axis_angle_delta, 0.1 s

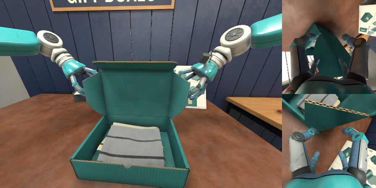R 525 -170 204, 5 62 -79, 100 -8 1, 86, tips 0 -50 123, 50 0 123, 0 50 123, -49 0 123. L 556 210 203, -4 -62 -78, 100 -7 0, 85, tips 0 49 123, 50 0 123, 0 -49 123, -50 0 123. Base. Head 0 22. Camera 169 0 331, 93 0 -37, 0 -100 0

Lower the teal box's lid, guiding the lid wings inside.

right position: 0.0 0.8 0.1; gripper: 8.6; thumb: 0.0 0.0 0.0; index: 0.0 0.0 0.0; middle: 0.0 0.0 0.0; ring: -0.1 0.0 0.0
left position: -0.1 -0.9 0.0; gripper: 8.6; thumb: 0.0 0.0 0.0; index: 0.0 0.0 0.0; middle: 0.0 0.0 0.0; ring: 0.0 0.0 0.0
